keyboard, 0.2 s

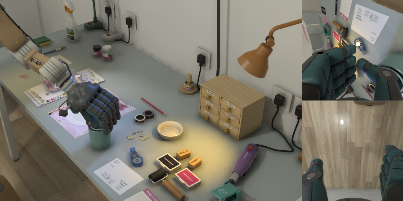R -670 798 642, 0 100 0, 79 0 62, 156, tips 0 -96 181, 43 93 184, 14 93 184, -14 93 184, -43 93 184. L -154 869 1153, 70 68 -23, -60 73 33, 1, tips 0 25 180, 43 -2 178, 14 -2 178, -14 -2 178, -43 -2 178. Camera 1765, -1 56 83, 100 1 0

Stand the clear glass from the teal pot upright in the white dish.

L> f4 w15 k3 q11 j7 x1
